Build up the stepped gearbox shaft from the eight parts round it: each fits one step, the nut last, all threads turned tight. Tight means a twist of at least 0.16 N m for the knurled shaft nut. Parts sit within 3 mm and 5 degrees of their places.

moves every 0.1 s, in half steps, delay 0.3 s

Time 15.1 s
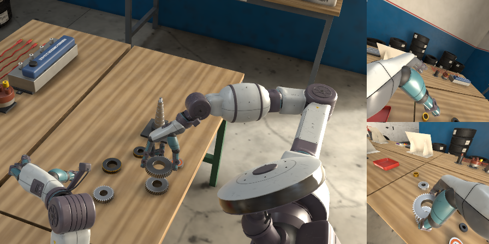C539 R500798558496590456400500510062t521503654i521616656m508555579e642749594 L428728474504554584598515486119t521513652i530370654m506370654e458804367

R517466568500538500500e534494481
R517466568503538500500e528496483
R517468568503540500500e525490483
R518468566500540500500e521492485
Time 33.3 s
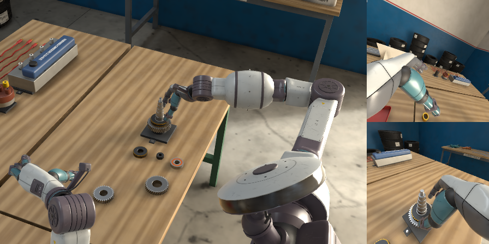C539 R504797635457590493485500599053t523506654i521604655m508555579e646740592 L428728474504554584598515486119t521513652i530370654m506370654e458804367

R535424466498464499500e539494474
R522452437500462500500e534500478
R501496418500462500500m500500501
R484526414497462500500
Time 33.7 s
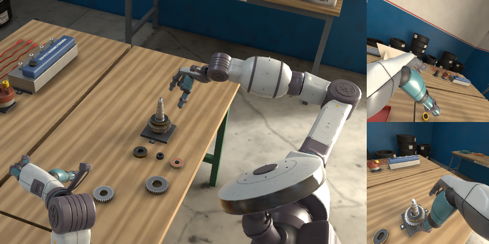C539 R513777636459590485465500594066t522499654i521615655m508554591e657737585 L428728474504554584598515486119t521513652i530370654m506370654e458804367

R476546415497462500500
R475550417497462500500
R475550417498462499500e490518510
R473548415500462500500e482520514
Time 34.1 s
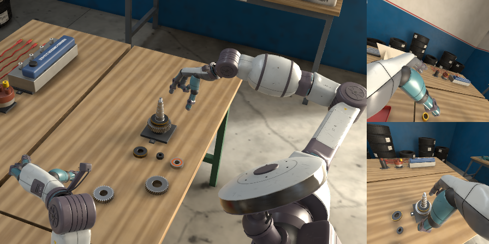C539 R515773620465590475441499581065t521500654i521616655m508554593e661738582 L428728473504554584598515486119t521513652i530370654m506370654e458804367

R472548414499462502500e482514514
R474550414497462500500e478514516
R474552411498462499500e470514520
R472552410498462499500e465516524
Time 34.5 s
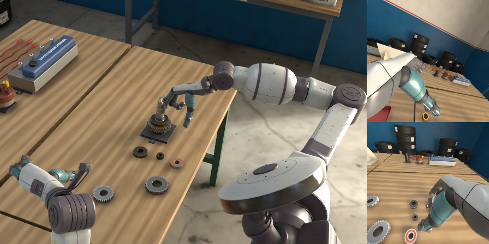C539 R511783602473590467422499562065t521500654i521616655m508554593e660740584 L428728474504554584598515486119t521513652i530370654m506370654e458804367

R469554407498464499500e458514526
R471554409500466500500e455518527
R473554413500468500500
R476548422499472502500
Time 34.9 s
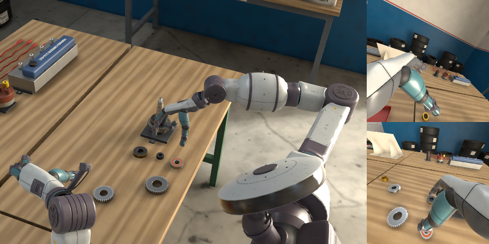C539 R506793583483590460408500539065t521500654i521616655m508554593e654743587 L428728474504554584598515486119t521513652i530370654m506370654e458804367

R485544444497480500500
R491532466498488499500
R496520485
R499510494500498500500
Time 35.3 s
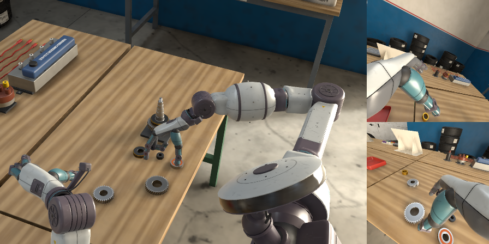C539 R501804565493590458401500517065t521500654i521616655m508554593e645746593 L428728474504554584598515486119t521513652i530370654m506370654e458804367

R500502500
hold
hold
hold
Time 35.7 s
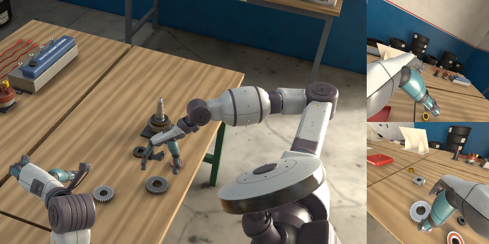C539 R500809561495590457401500511065t521500654i521616655m508554593e642747594 L428728474504554584598515486119t521513652i530370654m506370654e458804367

R497516488
R493534475
R493550472
R495554479
R498548486
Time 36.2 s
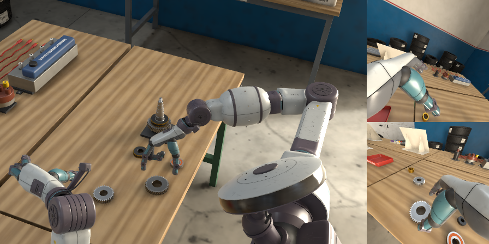C539 R500810560495590457401500511065t521500654i521616655m508554593e641747594 L428728474504554584598515486119t521513652i530370654m506370654e458804367

R499534494
R501518498
hold
hold
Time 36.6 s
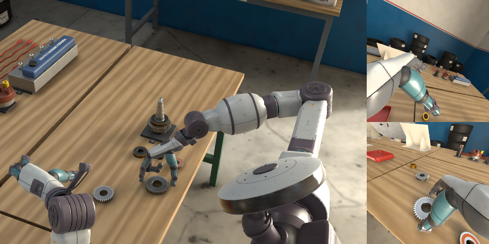C539 R499820555496590456401500511065t521500654i521616655m508554593e638747596 L428728474504554584598515486119t521513652i530370654m506370654e458804367

hold
R500502500500498500500i500499500
R498502499500496500500t500503500i500496500
Ri500496500
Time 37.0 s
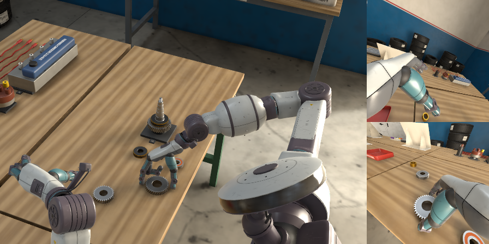C539 R499822555496590457401500511065t521500654i521616655m508554593e637747596 L428728474504554584598515486119t521513652i530370654m506370654e458804367

R499500502499498502500t500504500i500496500
Ri500496500
Rt499504500i500496500
Rt499504500i500496500
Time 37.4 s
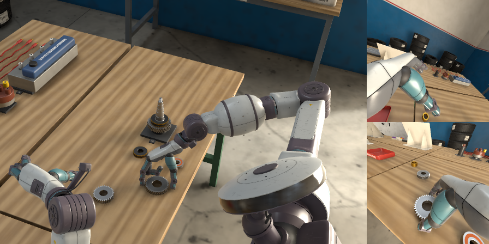C539 R499822555497590456400501509062t522501653i521612655m508554593e636748596 L428728474504554584598515486119t521513652i530370654m506370654e458804367

Ri500501500
Rt499504500
hold
Rt499499500
Rt500512500i501486500m500500498
Rt501527499i503472499m500499496
Rt502539496i504462496
Rm500500496
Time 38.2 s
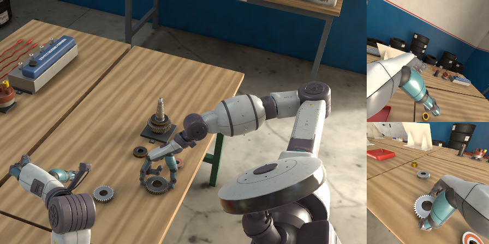C539 R499822555496590456400500509057t522505653i521611655m508554593e637748596 L428728474504554584598515486119t521513652i530370654m506370654e458804367

Rt501539495i503463495m500500496
Rm500500496
Ri504463495m500500496
R500502500
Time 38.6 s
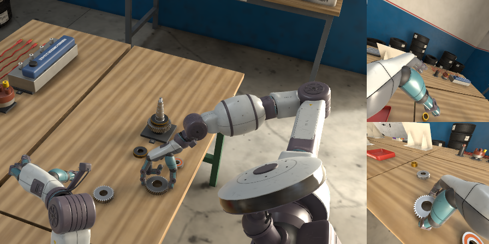C539 R499822555497590456400500509053t522508654i522607655m508554588e637748596 L428728474504554584598515486119t521513652i530370654m506370654e458804367

Rm500500496
hold
R500498500m500501497
R500482500
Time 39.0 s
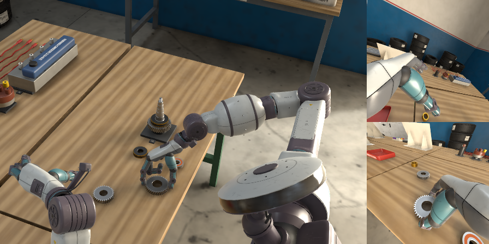C539 R499822555497590456400500509053t522508654i521608655m508554583e637748596 L428728474504554584598515486119t521513652i530370654m506370654e458804367

R500458500502502501500
R501424498502510501500m500501498e520498490
R503398500500518500500e530496487
R504388508499528502500e538492483
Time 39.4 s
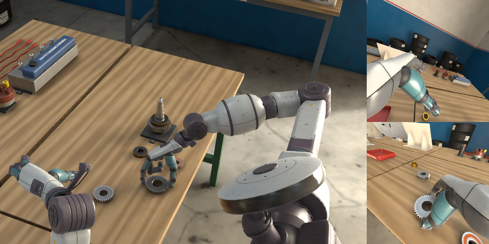C539 R499820555497590456400501509053t520508654i522608655m508555580e637748596 L428728474504554584598515486119t521513652i530370654m506370654e458804367

R504392518499534502500t505538495
R504404535500538500500
R502416551500538500500
R503434567500538500500
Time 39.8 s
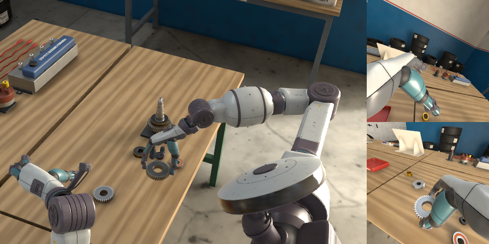C539 R499801556489590457403500524053t520508654i522608655m508556578e643746594 L428728474504554584598515486119t521513652i530370654m506370654e458804367

R504450575500538500500e516500492
R503464580500538500500e512502494
R502474581500538500500e508498496
R504478582500538500500e504500498
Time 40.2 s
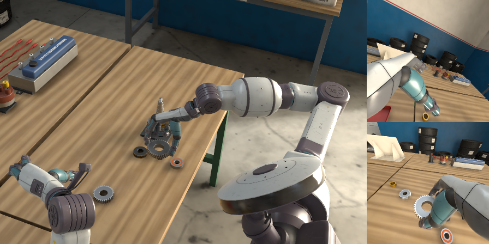C539 R499785568478590462413500550053t521508654i522608655m508556578e648744591 L428728474504554584598515486119t521513652i530370654m506370654e458804367

R502476581502538501500
R504476582503540500500
R502478584501540498500
R501478586501538498500
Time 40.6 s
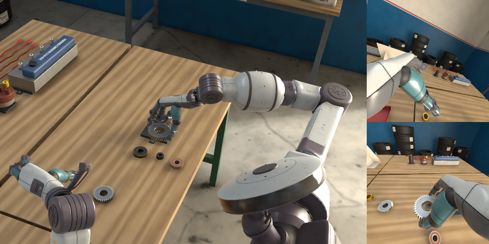C539 R498780585469590468430501572053t521508654i522608655m508556578e650744590 L428728474504554584598515486119t521513652i530370654m506370654e458804367

R500478587503538500500
R502478591502538501500e473510513
R501482596502538501500
R500488597501536498500
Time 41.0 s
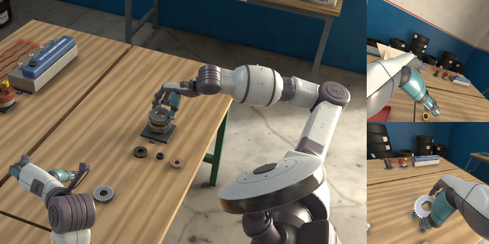C539 R498776603462590478453501588053t521508654i522608655m508556578e648743591 L428728474504554584598515486119t521513652i530370654m506370654e458804367

R499498592501532498500
R499504572503522500500
R500510550503512500500
R501506526
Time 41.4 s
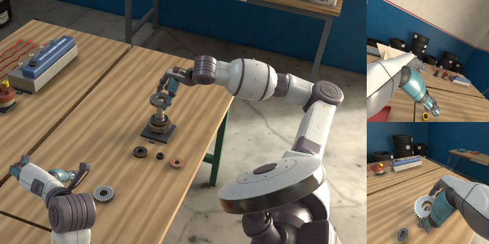C539 R498773624457590489477501597053t521508654i522608655m508556578e643745593 L428728474504554584598515486119t521513652i530370654m506370654e458804367

R502502511
hold
R500498500500502500500t505538495
hold
